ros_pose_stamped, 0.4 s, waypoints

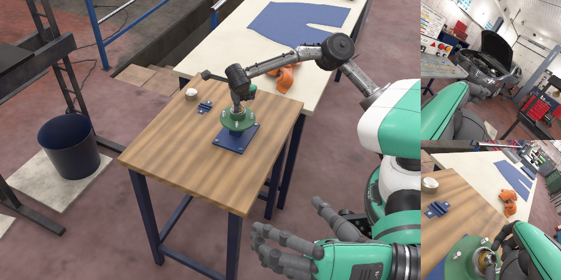R 590 -242 988, 1 0 -100, -7 -100 0, 14, tips 12 26 107, 17 66 109, 7 45 63, -10 43 56, -22 42 51. L 402 382 1322, 73 -64 -25, -68 -71 -16, 96, tips 15 12 123, 21 -106 124, 4 -106 125, -13 -107 122, -28 -104 102. Base. Camera 441 675 1763, 19 -68 -71, -97 -25 -1
right_pose: {position: {x: 0.5899, y: -0.2419, z: 0.9877}, orientation: {x: -0.999, y: 0.034, z: -0.006, w: 0.001}}
right_gripper: {position: 0.0142}
right_thumb: {thumb_x: 0.0124, thumb_y: 0.0264, thumb_z: 0.1075}
right_index: {index_x: 0.0172, index_y: 0.0665, index_z: 0.1089}
right_middle: {middle_x: 0.0068, middle_y: 0.0448, middle_z: 0.0630}
right_ring: {ring_x: -0.0101, ring_y: 0.0425, ring_z: 0.0561}
right_little: {little_x: -0.0219, little_y: 0.0418, little_z: 0.0511}
left_pose: {position: {x: 0.4023, y: 0.3817, z: 1.3221}, orientation: {x: 0.713, y: -0.341, z: 0.589, w: 0.166}}
left_gripper: {position: 0.0960}
left_thumb: {thumb_x: 0.0150, thumb_y: 0.0120, thumb_z: 0.1231}
left_index: {index_x: 0.0211, index_y: -0.1056, index_z: 0.1242}
left_middle: {middle_x: 0.0040, middle_y: -0.1062, middle_z: 0.1253}
left_ring: {ring_x: -0.0126, ring_y: -0.1069, ring_z: 0.1215}
left_little: {little_x: -0.0281, little_y: -0.1044, little_z: 0.1022}
base: {forward: 0.0000, left: 0.0000, turn_left: 0.000}

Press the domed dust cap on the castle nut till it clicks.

right_pose: {position: {x: 0.6358, y: -0.2852, z: 1.0009}, orientation: {x: -0.994, y: 0.008, z: -0.113, w: -0.001}}
right_gripper: {position: 0.0227}
right_thumb: {thumb_x: 0.0149, thumb_y: 0.0206, thumb_z: 0.1065}
right_index: {index_x: 0.0162, index_y: 0.0734, index_z: 0.1076}
right_middle: {middle_x: 0.0063, middle_y: 0.0445, middle_z: 0.0706}
right_ring: {ring_x: -0.0100, ring_y: 0.0402, ring_z: 0.0624}
right_little: {little_x: -0.0215, little_y: 0.0407, little_z: 0.0553}
left_pose: {position: {x: 0.4012, y: 0.3817, z: 1.3226}, orientation: {x: 0.713, y: -0.341, z: 0.590, w: 0.166}}
